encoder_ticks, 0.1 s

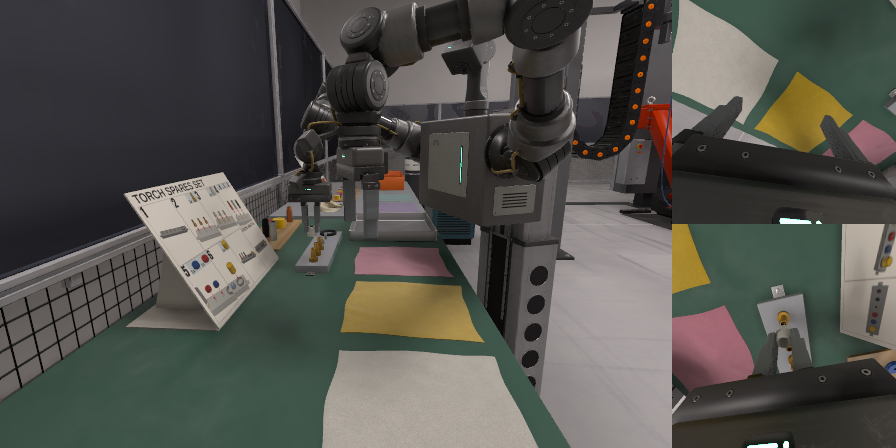R joints 115 -2 -113 85 -68 27 -73, 525 -3 118, 0 0 -100, 95 -32 0, 18. L joints -41 139 44 101 -74 33 140, 504 384 216, 0 0 -100, 0 -100 0, 110. Torso joints 676. Base. Camera 667 945 349, -21 -95 -23, -97 22 -3
3355,2020,765,3020,1273,2351,1217,18,1587,3633,2553,3200,1203,2422,3645,110,676,0,0,2048

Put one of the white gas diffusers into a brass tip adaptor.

3329,2019,757,3024,1285,2324,1224,0,1587,3633,2553,3200,1203,2422,3645,110,676,0,0,2048
